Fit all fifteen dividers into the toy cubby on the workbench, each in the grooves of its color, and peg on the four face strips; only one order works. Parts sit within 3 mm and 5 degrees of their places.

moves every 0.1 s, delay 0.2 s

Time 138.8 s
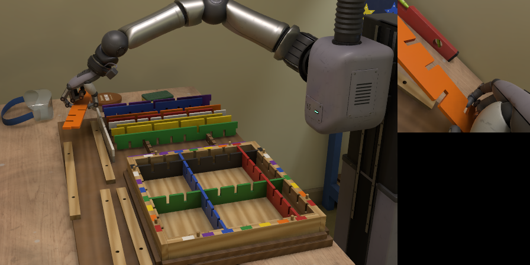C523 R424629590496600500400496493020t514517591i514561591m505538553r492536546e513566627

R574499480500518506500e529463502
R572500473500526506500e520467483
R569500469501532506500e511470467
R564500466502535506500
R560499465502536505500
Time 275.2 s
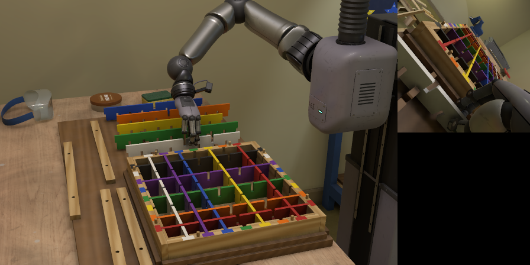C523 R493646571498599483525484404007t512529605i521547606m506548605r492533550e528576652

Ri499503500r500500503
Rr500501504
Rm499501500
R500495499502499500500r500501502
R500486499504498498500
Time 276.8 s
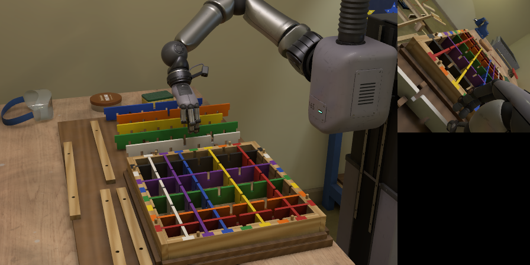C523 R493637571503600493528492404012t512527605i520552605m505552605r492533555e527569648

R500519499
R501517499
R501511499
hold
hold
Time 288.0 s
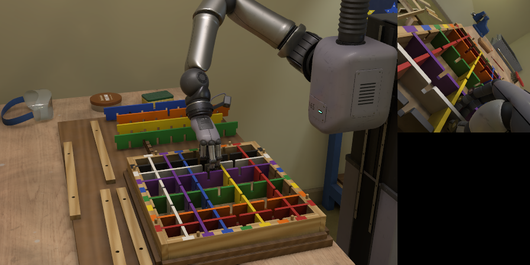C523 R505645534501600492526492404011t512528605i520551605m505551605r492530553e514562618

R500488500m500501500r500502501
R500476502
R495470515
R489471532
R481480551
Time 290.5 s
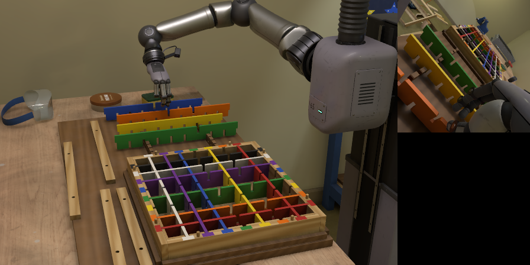C523 R473637620502600492528492404012t513527605i520551605m505552605r492534555e533579658

R522494506
R521504506501500500500
R514508503
hold
hold
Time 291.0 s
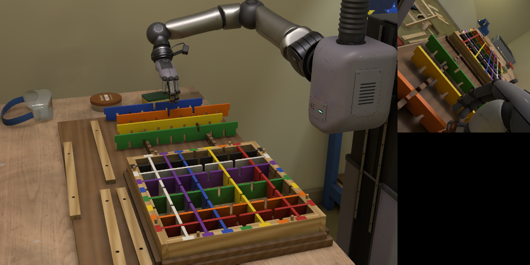C523 R480637623502600493528492404012t513527605i520551605m505552605r492534555e540583664

R501500499
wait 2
R501508499
R501516499
R501520499
R501518500
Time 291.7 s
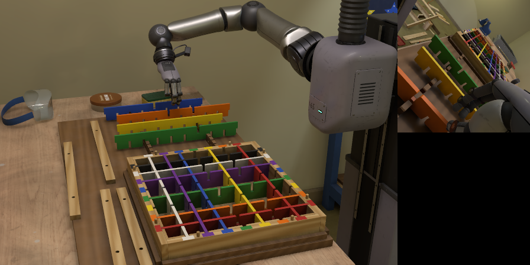C523 R480639623502600493528493404012t513527605i520551605m505552605r492534555e540584664

R500511500
hold
hold
hold
Rt500504500i500495500m500496500
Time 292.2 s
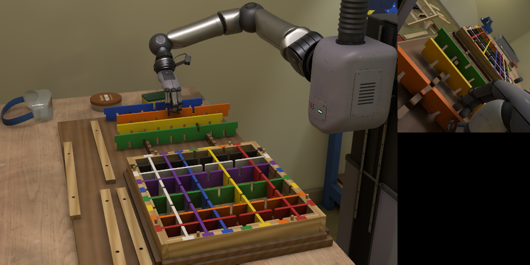C523 R480644623502600493528493404012t513527605i520551605m505552605r492534555e540585663

Rt500505500
Rt500505500i500494500m500496500
Rt500505500i500494500m500495500
Rt500500499i499499499
R501500499t500502499i499496499m500499500
Rt501510496i498494497m500498498
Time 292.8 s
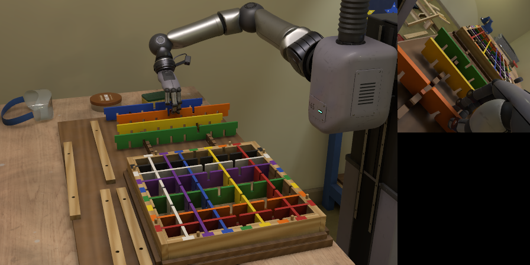C523 R480644623502600493528493404003t513531605i521546607m505547606r492534555e540585663

Rt502518494i498491497m499495497r500500498
Rt502522491i497489495m499492495
Rr500500497
Ri497488495
Rr500500498
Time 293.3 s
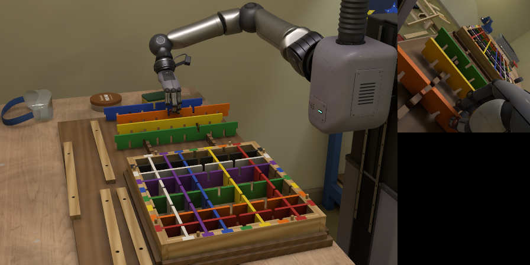C523 R481645623502600493528493404001t512533604i520546606m505546605r492534553e540585664

Rr500500498
hold
Rm500492496r500500498
Rr500498500
hold
hold
Rr500498501
Rr500498502
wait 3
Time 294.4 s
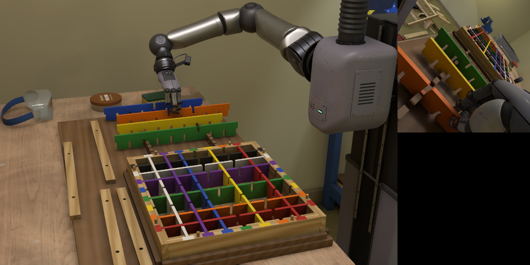C523 R481645623502600493528493404001t512533604i520546606m505546605r492530552e540585664

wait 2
R501487499
R501475499
R500462499e506499503
R501457497499501500500e504497502
R501459489499507500500e508504505
R502466478500515500500e509513507
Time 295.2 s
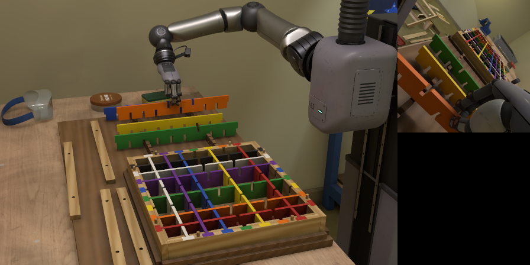C523 R480634623502600493527492404001t512533604i520545606m505546605r492530552e541585664

R504478463501524500500e510525509
R507489451500531500500e512530509
R512496441500535500500e511528509
R518497434499536500500
R523498430499535501500
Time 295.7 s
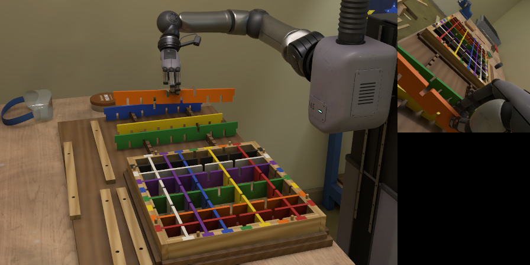C523 R482626608500600493494493400001t512533604i520545606m505546605r492530552e546593667

R527498429499533501500e495491498
R529499429499531501500e486474491
R531500429499529500500e476455481
R533500429498528500500
R534500429499527500500
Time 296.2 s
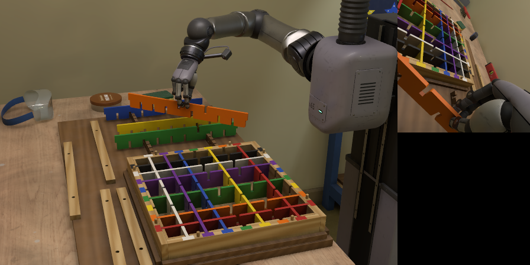C523 R492625579496600495448493415001t512533604i520545606m505546605r492530552e542587665

R535500430499525500500
R536501431499524500500
R536501432498523500500
R537500433498523500500
R538500433498521500500
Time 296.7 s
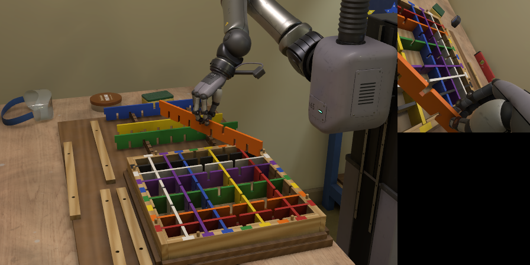C523 R506625550494600497421493439001t512533604i520545606m505546605r492530552e527556636

R539500434499520500500
R539502436499519500500e509486404
R537504442500517500500e514495414
R529510456500513500500
R519514471500508500500
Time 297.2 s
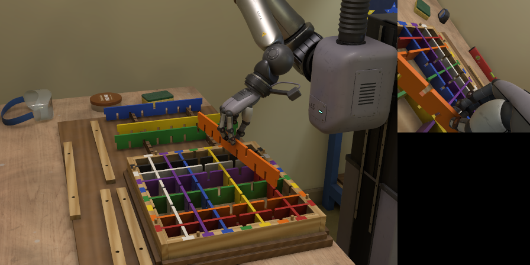C523 R521626522492600498407492465001t512533604i520545606m505546605r492530552e527545594

R510512486
hold
R501502499499500500500
hold
hold
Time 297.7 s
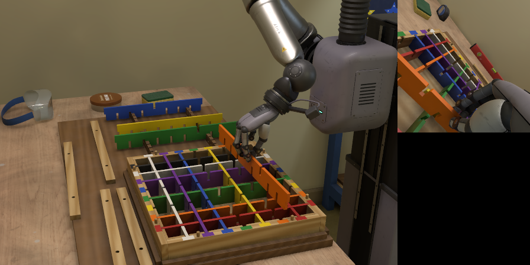C523 R526630515492600498404492472001t512533604i520545606m505546605r492530552e530546582

hold
R500501500500502499500
R500504500500504498500
R500506500499505498500
R500506499499505498500
R500507499
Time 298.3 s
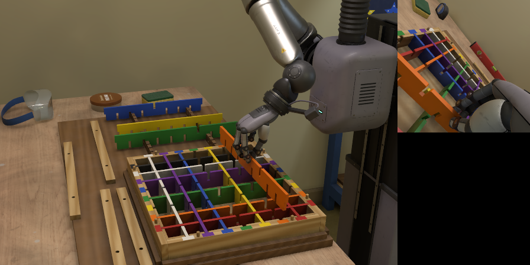C523 R526631515494600497403493475001t512533604i520545606m505546605r492530552e529547581

R500509500
R500512500
R500513500
R501510500
hold
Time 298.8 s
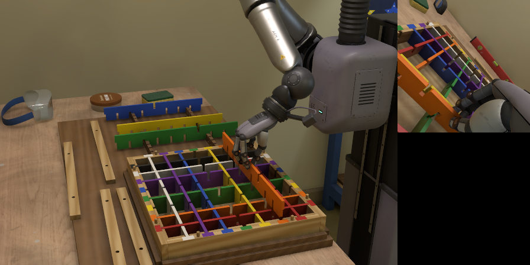C523 R525635515495600497403494478001t512533604i520545606m505546605r492530552e529548579

hold
hold
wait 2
R500502500500501500500
R501505500
R501508500501501500500
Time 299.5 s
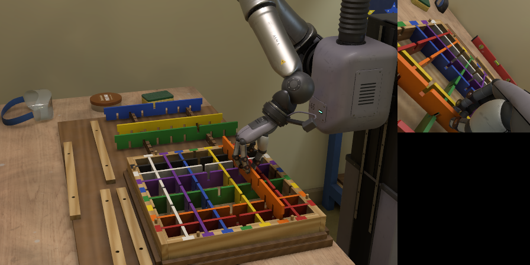C523 R526637515495600497403494478001t512533604i520545606m505546605r492530552e529549578

R501508500e497506494
R501507499
R500505499
R499503498
R498502498
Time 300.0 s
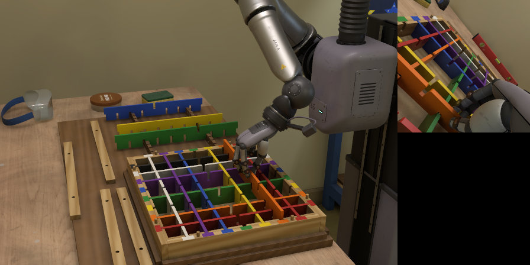C523 R526640515495600498402495479001t512533604i520545606m505546605r492530552e528551576

R498501499
R498501500
R499501501501500500500
R500501502
hold
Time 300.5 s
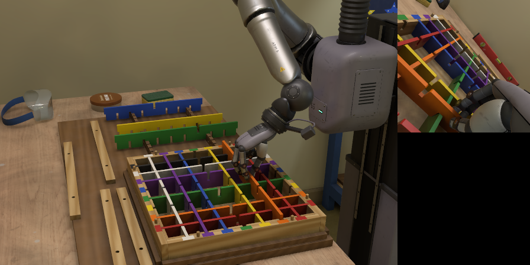C523 R525641515495600498402495479001t512532604i520545606m505546605r492530552e528551575

R501500501
hold
hold
R502498500499500500500
R503497500498500500500
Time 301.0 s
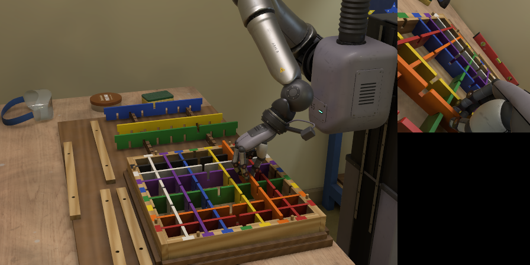C523 R525641515495600499402495479001t512533604i520545606m505546605r492530552e528551575

R503498499
R502500498
R501501497
R499501497501500500500
R499501498
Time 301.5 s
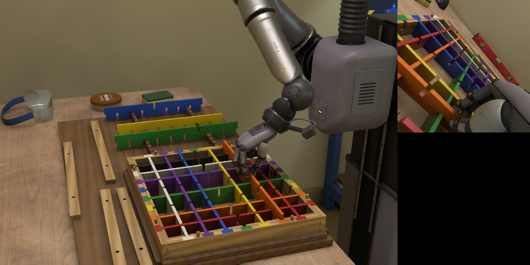C523 R526641515495600497402494479001t512533604i520545606m505546605r492530552e528551575

R498500499
R499500501
R500500502499500500500
hold
hold
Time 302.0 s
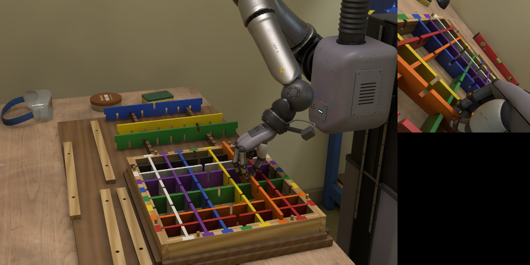C523 R525641515495600498402495479001t512533604i520545606m505546605r492530552e528551575

hold
hold
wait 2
R501500501
hold
hold
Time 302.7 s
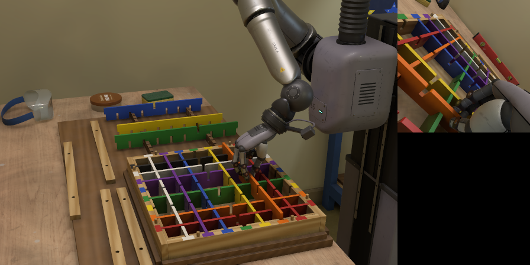C523 R525641515495600497402495479001t512533604i520545606m505546605r492530552e528551575

hold
R500500500
R500502500501500500500
R500505499
R500506499
R500507500501500500500
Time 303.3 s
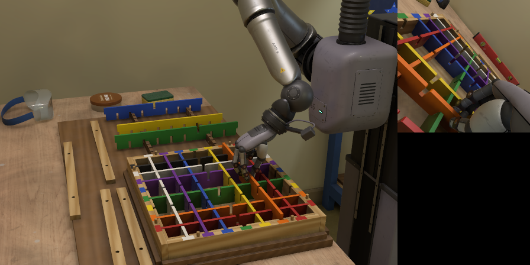C523 R525642515495600498402495479001t512533604i520545606m505546605r492530552e528551575

R500506500
R500506501
R500504500
R500503500
hold
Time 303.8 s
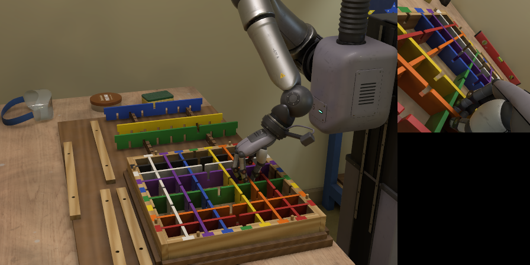C523 R525644515495600499402495479001t512532604i520545606m505546605r492530552e528552573

hold
Rt502515494i498491497m500494497r500499501
Rt501505498i499497499m500498499r500499500
Rt500499500i500501500m500501500r500501500
Rt500498500i500502500m500502500r500501499
R501501500t500497500i500503500m500503500
Rt500497500i500504500m500504500
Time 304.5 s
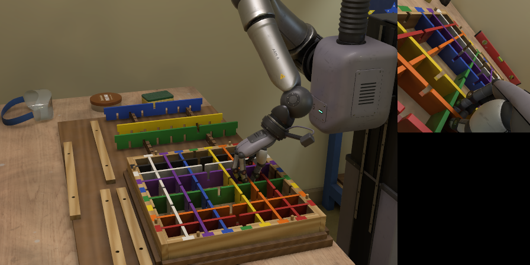C523 R525645515495600499402495479004t512531604i520546606m506547605r492530552e528553573

Rm500503500
Ri500504499m500501500r500501502
Rt501499500r500502503
Rr500502503
R500498500m500501500r500502502
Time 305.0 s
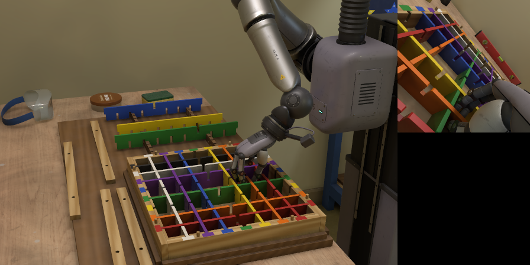C523 R525645515495600499402495479011t512528604i520551605m506551605r492531553e528553573

R500488500
R498476502500499500500i500499500e499490517
R490469513500494499500e493487537
R480471526501489497500
R468480542502483494500
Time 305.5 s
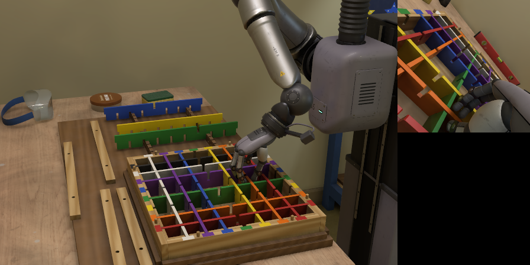C523 R525640515495600499402495478012t513527604i520552605m506552605r492533556e528550578

R460490553503479493500
R458497559503476493500e484512596
R458499561503475494500e492520596
R460500562503474496500e502526593
R461500562503474497500e511531587
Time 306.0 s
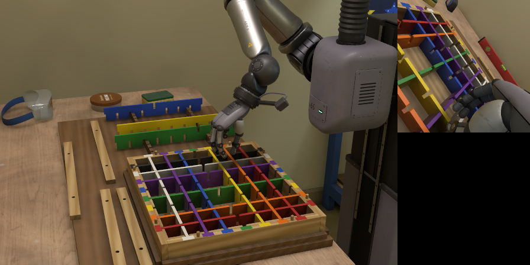C523 R511634535504600501412504453012t513527604i520551605m506552605r492533556e521551614

R463500563503474498500e518536581
R464499564502474499500e522542574
R466499565501473499500e525547566
R467500565501473500500e525551556
R469500566501473501500
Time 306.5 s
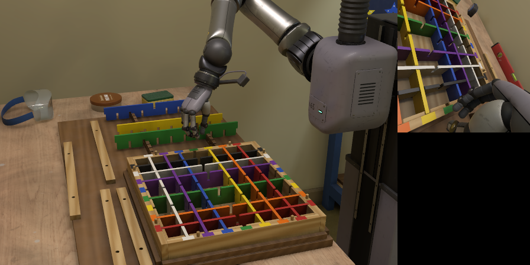C523 R495634562507600507435509424012t513527604i520551605m506552605r492533556e529567648

R470500567500473501500
R471499568499472501500
R472499568498472501500
R474499569497472502500
R476500570496473502500
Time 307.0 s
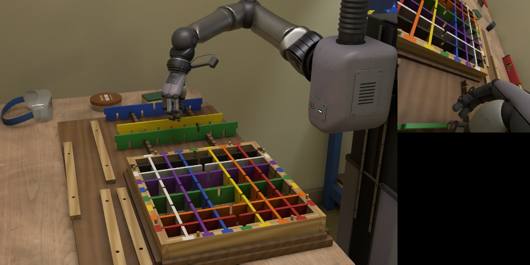C523 R482634591504600507469508405012t513527604i520551605m506552605r492533556e538585663

R478500571494473501500
R480500571493473500500
R483500568493474500500
R485501562493477500500
R489505547495482500500
